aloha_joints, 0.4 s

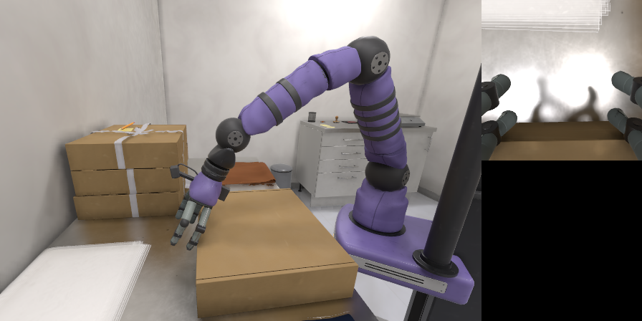R joints -62 30 -21 98 12 28 90, 498 429 80, 37 27 -89, 59 -81 0, 86, tips 18 -51 146, 18 51 147, -18 51 146, -18 -51 146. Torso joints 411. Camera 171 792 398, 42 -86 -30, -89 -45 2
[-1.075, 0.523, -0.362, 1.702, 0.215, 0.480, 1.577, 0.69, 0.018, -0.051, 0.146, 0.018, 0.051, 0.147, -0.018, 0.051, 0.146, -0.018, -0.051, 0.146, 0.411]

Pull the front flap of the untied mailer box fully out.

[-1.123, 0.433, -0.387, 1.854, 0.191, 0.421, 1.593, 0.69, 0.018, -0.052, 0.146, 0.018, 0.051, 0.147, -0.018, 0.052, 0.147, -0.018, -0.051, 0.147, 0.411]
